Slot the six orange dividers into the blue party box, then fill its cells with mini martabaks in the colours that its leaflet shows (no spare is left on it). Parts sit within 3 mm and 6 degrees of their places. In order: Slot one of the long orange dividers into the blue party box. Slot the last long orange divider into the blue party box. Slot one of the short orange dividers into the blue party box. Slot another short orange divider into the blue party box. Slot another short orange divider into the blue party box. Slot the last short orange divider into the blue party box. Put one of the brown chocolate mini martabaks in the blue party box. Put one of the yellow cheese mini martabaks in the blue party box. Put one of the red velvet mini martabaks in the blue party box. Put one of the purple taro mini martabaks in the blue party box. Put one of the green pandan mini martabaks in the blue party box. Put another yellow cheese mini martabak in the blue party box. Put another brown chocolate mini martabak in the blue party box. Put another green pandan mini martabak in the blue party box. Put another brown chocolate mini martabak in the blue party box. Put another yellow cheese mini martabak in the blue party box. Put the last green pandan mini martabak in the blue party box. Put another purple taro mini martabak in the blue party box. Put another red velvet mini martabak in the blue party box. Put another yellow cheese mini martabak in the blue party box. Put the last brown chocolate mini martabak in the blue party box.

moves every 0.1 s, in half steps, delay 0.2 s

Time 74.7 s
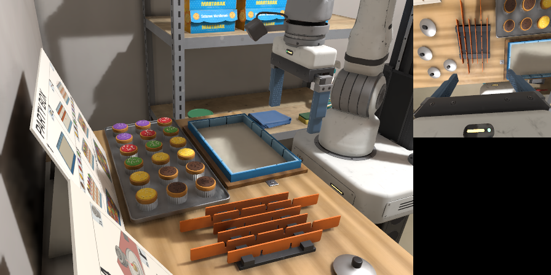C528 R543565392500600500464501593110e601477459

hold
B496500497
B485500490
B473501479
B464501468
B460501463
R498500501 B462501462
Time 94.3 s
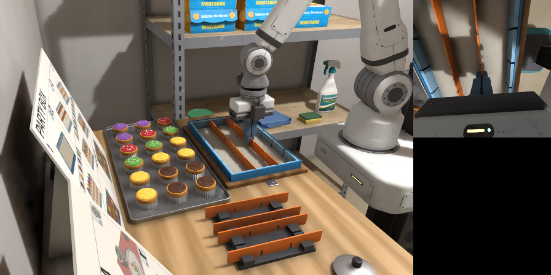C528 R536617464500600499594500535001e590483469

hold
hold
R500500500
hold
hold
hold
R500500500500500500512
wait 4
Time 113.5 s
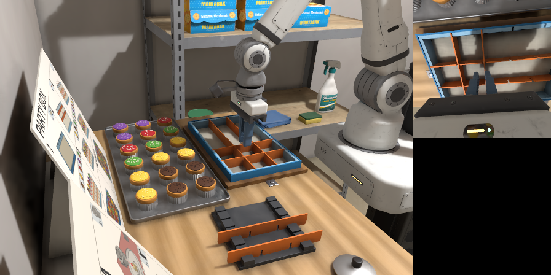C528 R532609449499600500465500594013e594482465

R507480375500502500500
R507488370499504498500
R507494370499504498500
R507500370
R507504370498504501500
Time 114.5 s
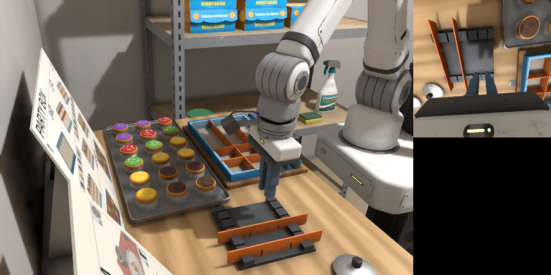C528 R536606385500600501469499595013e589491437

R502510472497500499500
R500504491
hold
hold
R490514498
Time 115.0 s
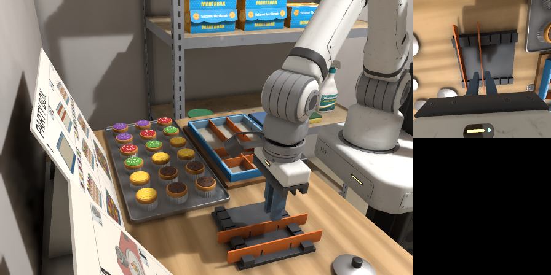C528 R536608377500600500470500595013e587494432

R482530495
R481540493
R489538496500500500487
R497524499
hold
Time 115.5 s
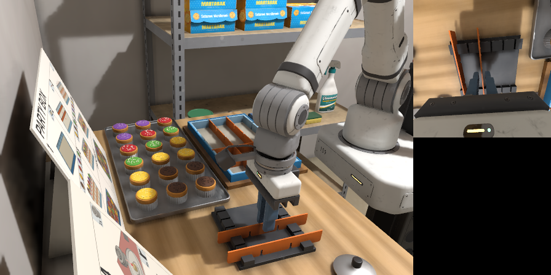C528 R533615376500600500470500595013e583498428

R500500500
R500496500
R500482500
R501464502
R500452509
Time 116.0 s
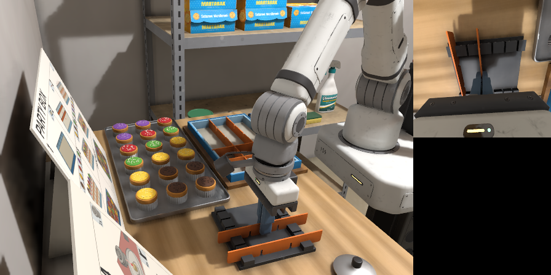C528 R533615376500600500470500595001e583498428

R498454523
R495464555497500499500
R496476584
R494486605495498498500
R493492614493498499500
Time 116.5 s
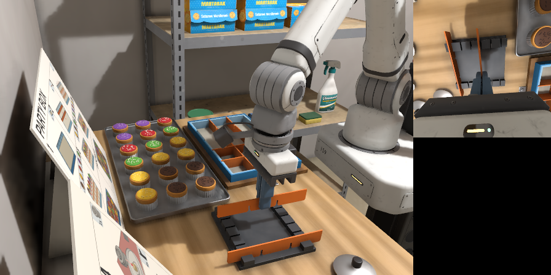C528 R532605387501600499470501595001e587491438

R493494621492498497500
R493494621494498496500
R492498619494498496500
R492500619492498497500
R492502619492496497500
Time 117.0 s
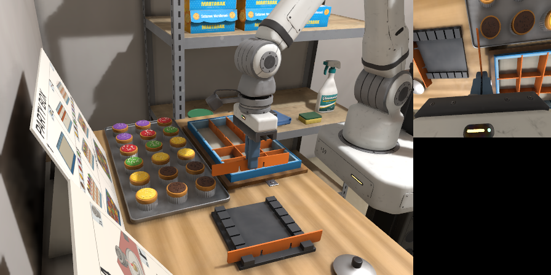C528 R530604418503600491468509594001e591484455

R492504619492496497500
R492506619494498496500
R494508618494498496500
R493510612494498496500
R493514601496498497500
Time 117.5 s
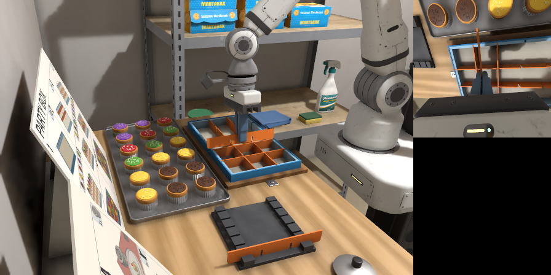C528 R528605450506598483466518592001e592483468

R494516576499498498500
R495514551
R496510524500500500500
hold
R500500500
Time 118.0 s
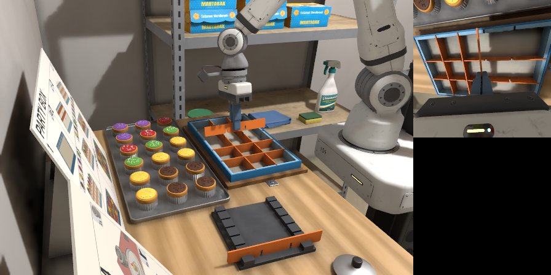C528 R527608467507598480465521591001e588484475

hold
hold
R500504500
R500508500
R500512500
R500512500
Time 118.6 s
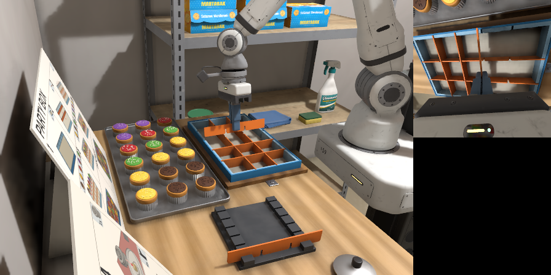C528 R527610467507598481465521591001e587484475

R500512500
R500510500
R499508503
R498506505
R497508508
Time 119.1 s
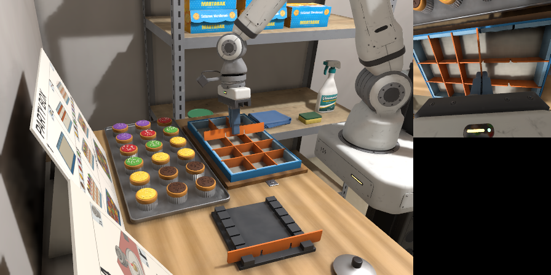C528 R527612467507598481465521591001e585485475

R495508509
R495508509
R497508508505500502500
R498508505512500506500
R499504503520500508500
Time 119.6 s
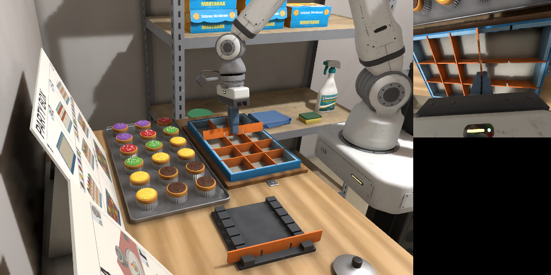C528 R526613469507598481465520591001e584486476

R500504500520500508500
R501506497517498507500
R500508496514498507500
R502508495512500506500
R503510496508500503500
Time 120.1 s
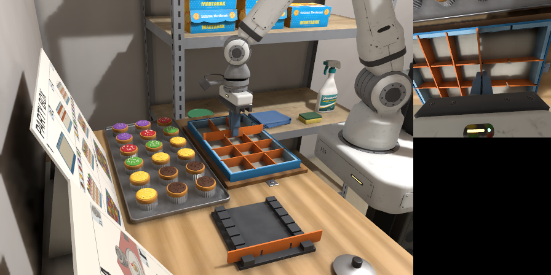C528 R526614468501600496464504593001e587485472

R502510499
R500510500
R500510500
R500510500
R500510500
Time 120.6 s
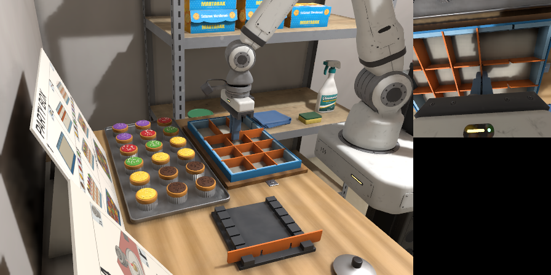C528 R526617468500600499464500593001e585485471

R500508500
hold
R502504499500500500500
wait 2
R500500500
hold
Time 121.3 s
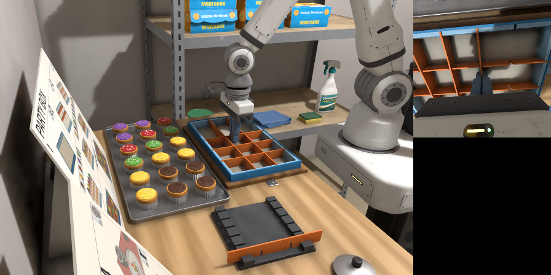C528 R526618468500600500464500593001e584486471

hold
hold
R500500500500500500512
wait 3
R500496500
R500482500
R500466496
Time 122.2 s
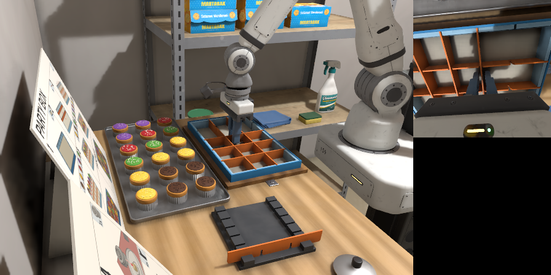C528 R526618468500600500464500593013e584486471

R503456479
R507456455
R510464420
R514472394500502500500
R516482380
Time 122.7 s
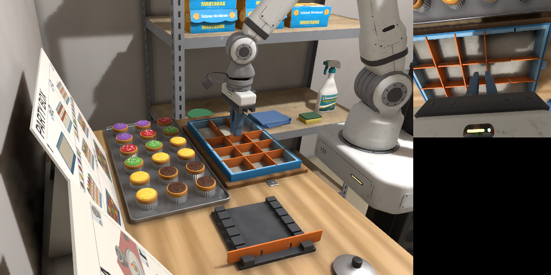C528 R527608461500600500464500593013e593482468

R516488375500502500500
R515492373
R517494372497502499500
R517496372497504499500
R517498372
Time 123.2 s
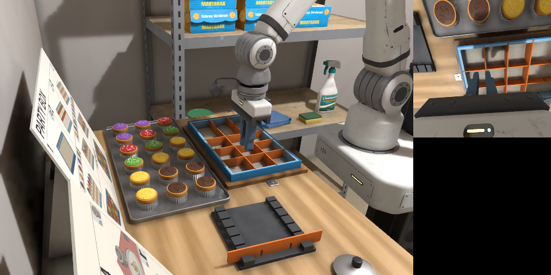C528 R532604429500600501466499594013e594483457

R516502371500502500500
R514504371498502501500
R515506373498502501500
R516508375
R515512378499502498500
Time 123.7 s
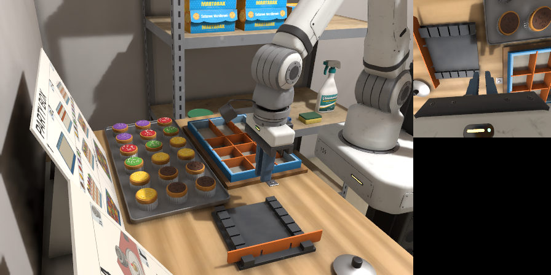C528 R537604392500600501468499595013e591488441

R514514389
R509516416498502501500
R506514444
R502510472
R500504491
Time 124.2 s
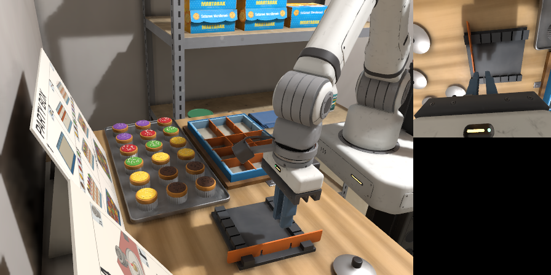C528 R540607368500600501470499595013e588496427

hold
hold
R490514498
R481530493
R481540493
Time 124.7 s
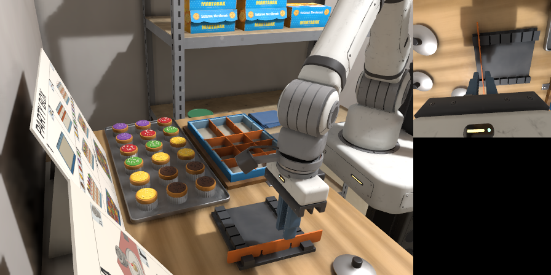C528 R540608365500600500470500595013e587497425

R489538496500500500487
R497524499
hold
hold
R501496502
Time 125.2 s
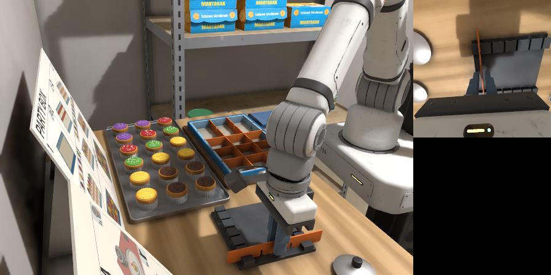C528 R537617364500600500470500595004e584501422

R500482500
R499466503
R498454510
R497454526
R494464556499500498500
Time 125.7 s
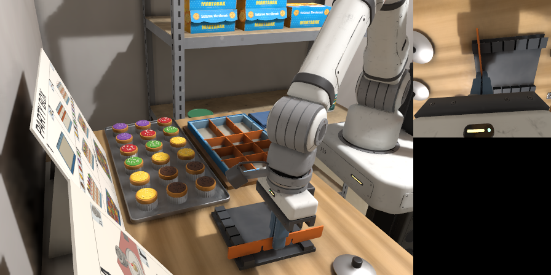C528 R537612365500600500470500595001e585498425

R489478585496498497500
R486486606
R486490615495498498500
R485492618495498498500
R486496620495500498500
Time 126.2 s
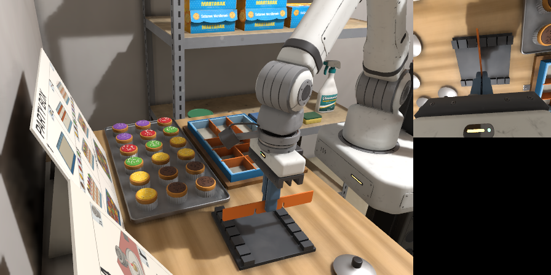C528 R534605385501600498469503595001e588490440

R485498618495498498500
R486498620495498498500
R485498618495498498500
R485500618494498496500
R485502618494498496500
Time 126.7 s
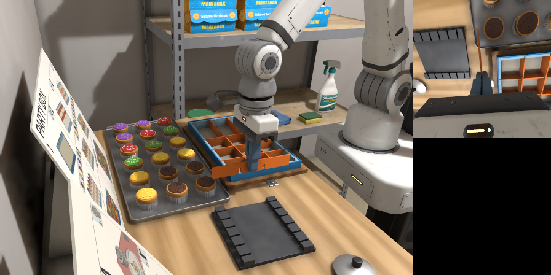C528 R530604416503600491467509594001e591484456

R485502618496498497500
R485502618496498497500
R485504618495498498500
R483506619495498498500
R485508618496498497500
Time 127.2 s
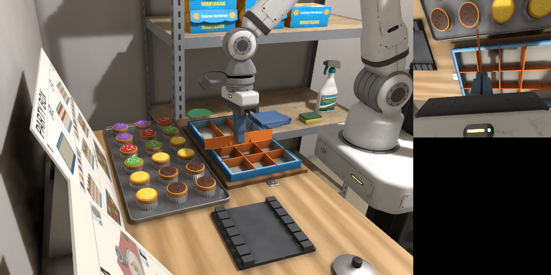C528 R526604448505599485466516593001e590483468

R486512611496498497500
R486514600
R490514576499500498500
R491512551
R494508525
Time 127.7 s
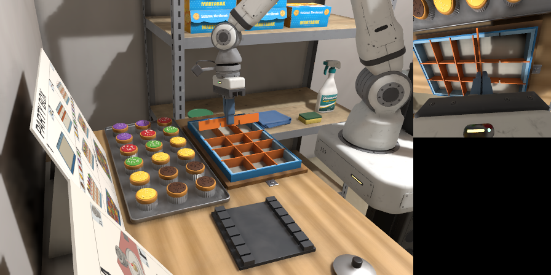C528 R522607476507598481465521591001e585486479

hold
R500500500
hold
R500500500
R500504500
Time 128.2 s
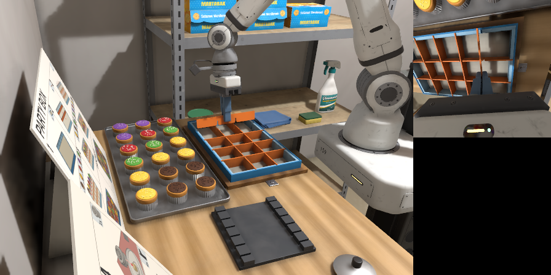C528 R521608481508598481465521591001e583486480

R500508500
R500512500
R500512500
R500512500
R500510500
R499508503
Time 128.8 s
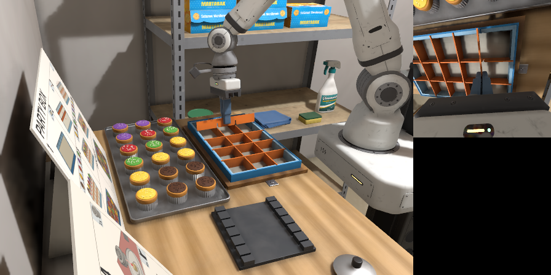C528 R521611481508598481465521591001e581487481

R499510503499500498500
R498510505
R497512508
R496512511503500501500
R494510512505502502500
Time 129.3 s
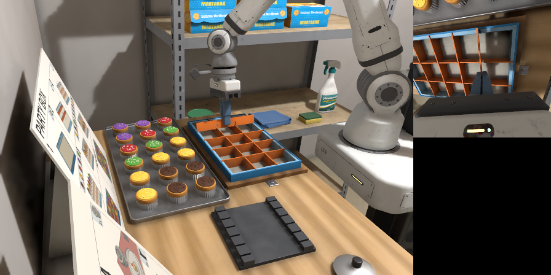C528 R521611481507598480465522591001e581488481

R497510508512502503500
R498510505520500506500
R498508501523500507500
R500506500519500507500
R501508497516500506500
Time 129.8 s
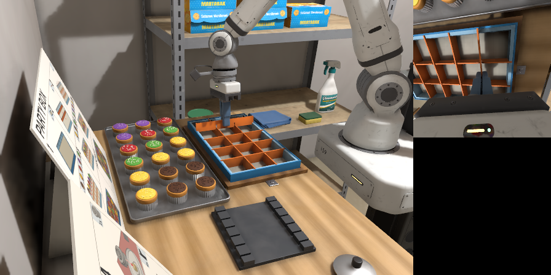C528 R521613482504599490465510593001e582487479

R501508497512500506500
R500508496509500505500
R501510497
R502510499
R500510500
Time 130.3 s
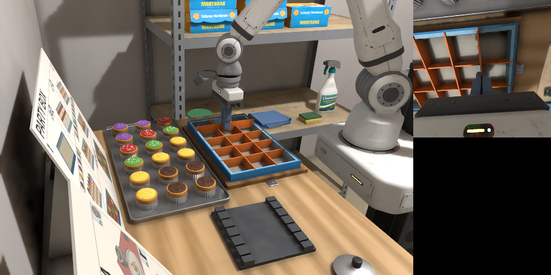C528 R521615482500600500464500593001e583486476

R500510500
R500510500
R500510500
hold
hold
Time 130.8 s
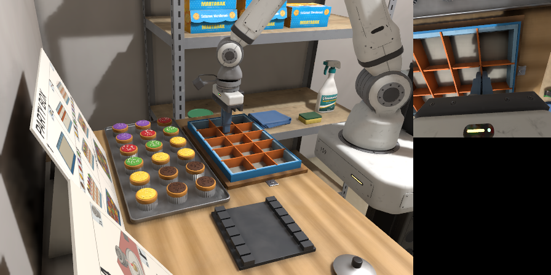C528 R521617481500600500465500594001e581487476

R500500500500500500500
hold
hold
hold
R500500500500500500512
hold
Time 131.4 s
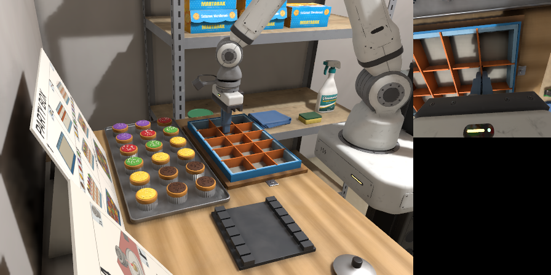C528 R521617481500600500465500594001e581487476

hold
hold
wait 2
R500494500
R500480500
R499464494500498500500
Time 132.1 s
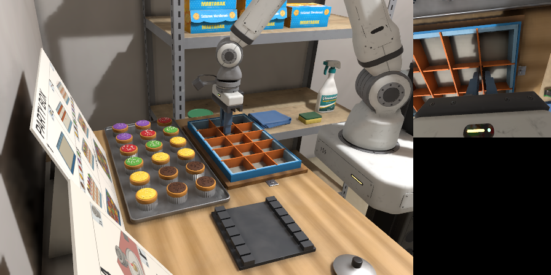C528 R521617481500600500465500594013e581487476

R493450477500494500500
R482446453500486500540
R469456422500472500500
R460470397500460500500
R456482386500450500500
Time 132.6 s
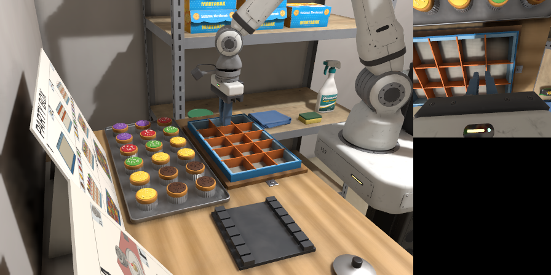C528 R519606474500600500458500591013e587484472

R457490383497446499500
R457496381497446499500
R456504384500448500500
R459512391500454500500
R464516406498464501500
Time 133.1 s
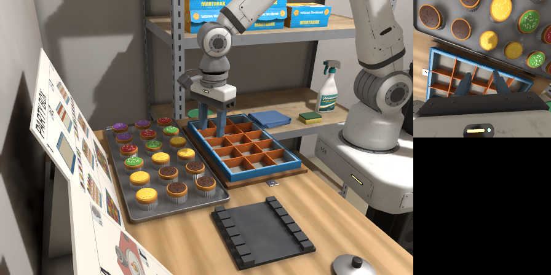C528 R507603444500600500422500562053e579489460

R472518431498476501500
R485516459498486501500
R494510483
hold
hold
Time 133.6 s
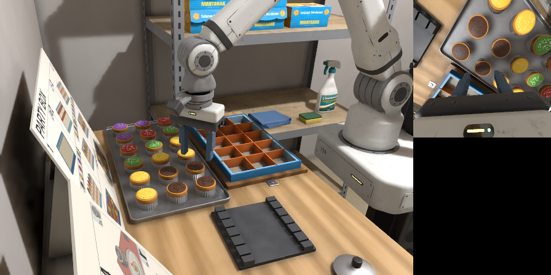C528 R501607425500600500409500541053e572495452

hold
R497516504
R496532506
R498538505
R501530502
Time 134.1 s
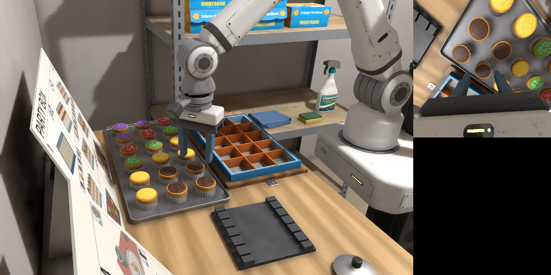C528 R500609425500600500409500541053e570496452

R502518499
hold
hold
R500500500500500500489
hold
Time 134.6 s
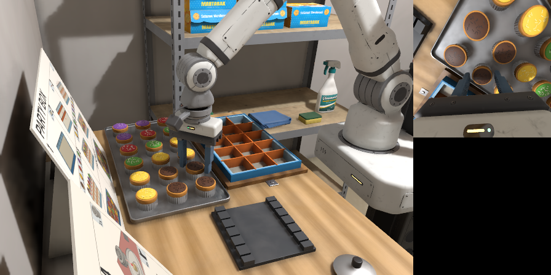C528 R500615426500600500409500541053e568497451

hold
R500498500500500500496
hold
hold
hold
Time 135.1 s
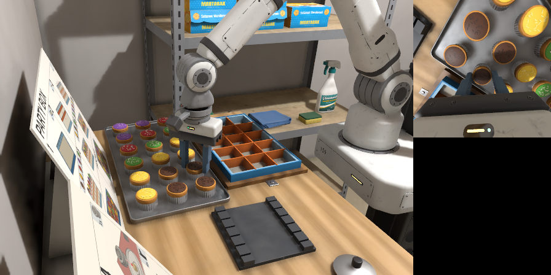C528 R500614426500600500409500541042e568497451

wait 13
R500482500
R500462500
R504448500
R514446502
R540454505
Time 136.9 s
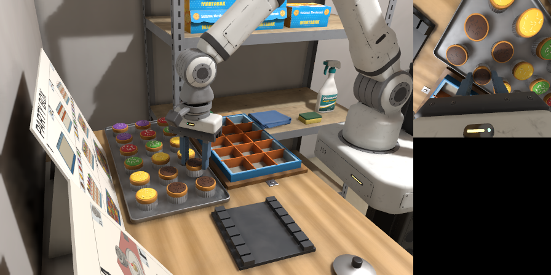C528 R500608426500600500409500541041e571495453

R569468509
R592486512
R599504513
R582520510
R556532506
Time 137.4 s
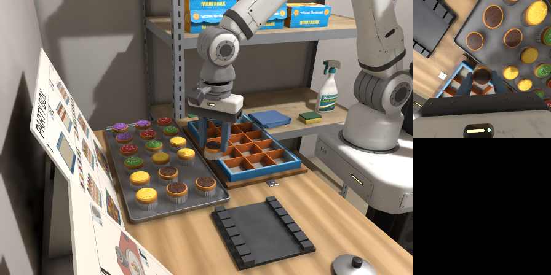C528 R516601428500600500409500541041e587486457

R528538502
R510538502
R501524502
R500508500
hold
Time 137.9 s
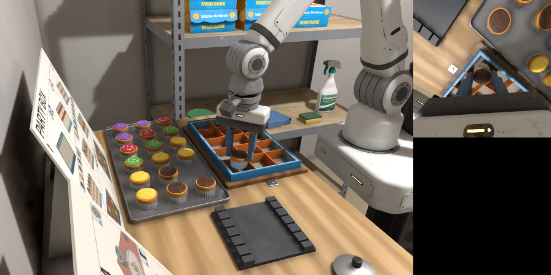C528 R526610429500600500409500541041e587486456

hold
hold
R497508499
R497516499
R499514498
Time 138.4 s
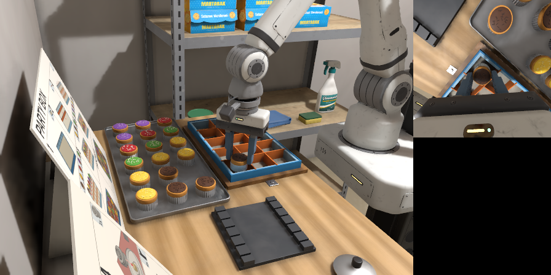C528 R526611429500600500409500541041e586486456

R500504500500500500512
R500500500
R500500500
hold
R500496500
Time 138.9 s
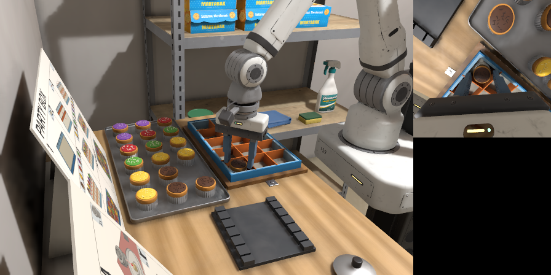C528 R526613429500600500409500541053e585487455

R498482501
R493468503
R472460511
R444464522
R418476532
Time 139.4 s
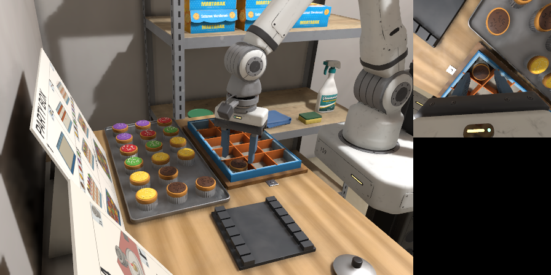C528 R523607430500600500409500541053e587486457

R405488539
R404498539
R411508536
R431516526
R455518517
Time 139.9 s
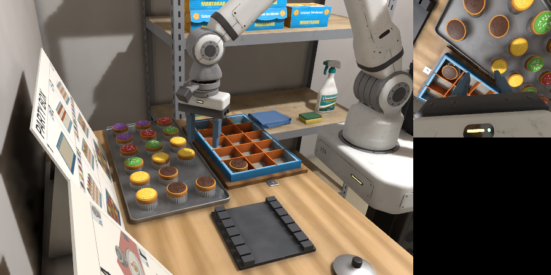C528 R500604439501600500409501541053e574492459

R479510508
R493502503
hold
hold
R503516501
R503532501
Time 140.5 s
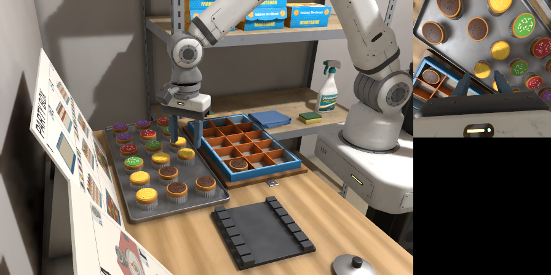C528 R494607441500600500409500541053e569495459

R500538500
R500530500
R500518500
hold
R500500500
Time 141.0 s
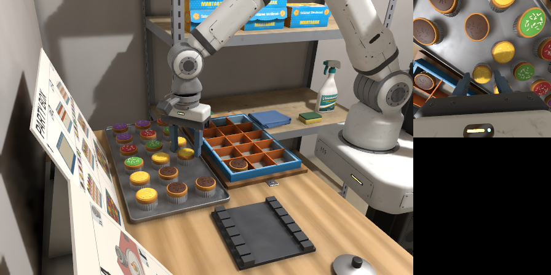C528 R494614441500600500409500541053e565498458

R500500500500498500489
hold
hold
hold
hold
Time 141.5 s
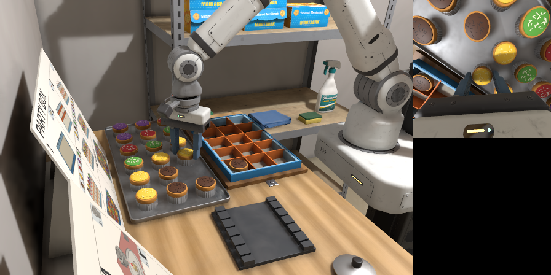C528 R494615441500600500408500540044e565498458

hold
R500498500500502500497
R500498500500500500496
R500498500500500500490
hold
R501500502500500500503
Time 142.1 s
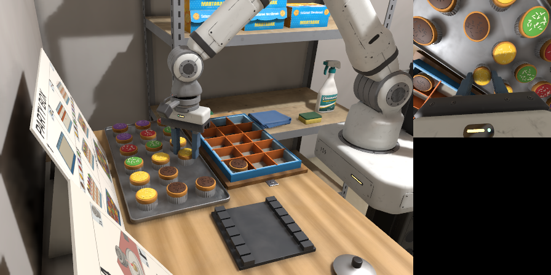C528 R494614441500600500409500540038e565498458

hold
hold
hold
hold
hold
